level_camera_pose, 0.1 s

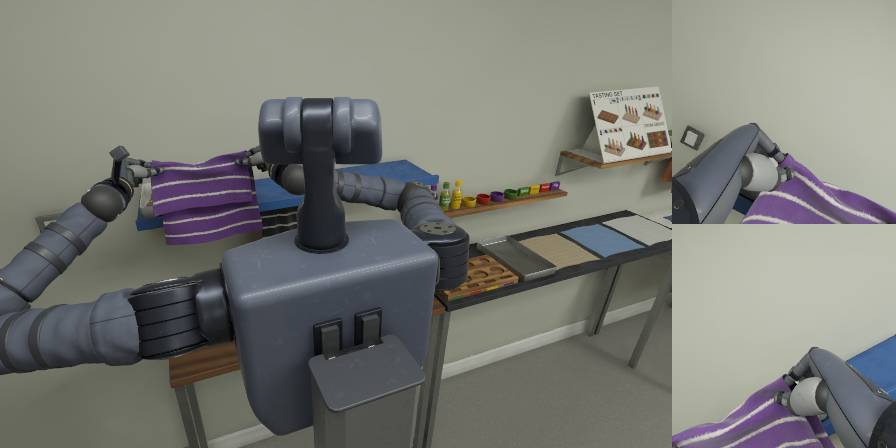R -249 332 1027, -92 26 31, 22 -32 92, 0, tips 14 41 125, 16 52 126, 6 45 62, -10 43 56, -22 42 51. L -439 330 955, 49 26 83, 78 31 -55, 0, tips 15 -40 125, 16 -52 126, 7 -45 63, -10 -43 56, -22 -42 51. Base. Camera 1816, 0 45 89, 100 1 0
R438583507408526531522468592000t500500500i500500500m500500500r500500500l500500500 L390582489549526583578531445000t500500500i500500500m500500500r500500500l500500500 B500500500

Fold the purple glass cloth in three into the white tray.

R438581507409526531522468592001t501511496i502489496 L390580489t501488497i502511496
